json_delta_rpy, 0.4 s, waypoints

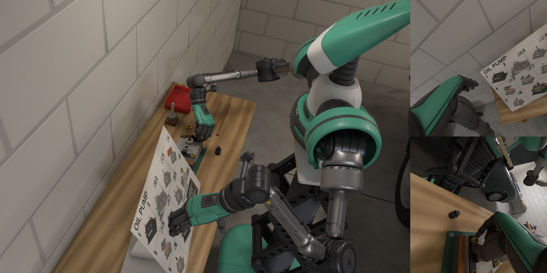R 404 -133 86, 21 23 -95, -74 67 1, 4, tips 14 34 123, 16 61 125, 6 44 71, -10 40 63, -22 40 57. L 372 465 342, 0 0 -100, -100 0 0, 96, tips 15 12 123, 21 -106 124, 4 -106 125, -13 -107 122, -28 -104 102. Base. Camera 390 1023 1132, 0 -74 -67, -99 -9 11

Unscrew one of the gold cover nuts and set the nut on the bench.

{"right": {"position": {"x": 1.9, "y": 0.4, "z": -4.1}, "rotation": {"roll": -0.7, "pitch": 0.2, "yaw": -44.1}, "grip": 0.09, "thumb": {"thumb_x": 2.2, "thumb_y": -4.9, "thumb_z": 0.8}, "index": {"index_x": -0.5, "index_y": 1.0, "index_z": 0.1}, "middle": {"middle_x": -0.1, "middle_y": -0.1, "middle_z": 0.0}, "ring": {"ring_x": 0.0, "ring_y": -0.3, "ring_z": 0.1}, "little": {"little_x": 0.2, "little_y": 0.1, "little_z": 0.5}}, "left": {"position": {"x": 1.1, "y": 0.1, "z": -0.3}}, "base": {"forward": 0.1, "left": 0.0, "turn_left": 0.0}}
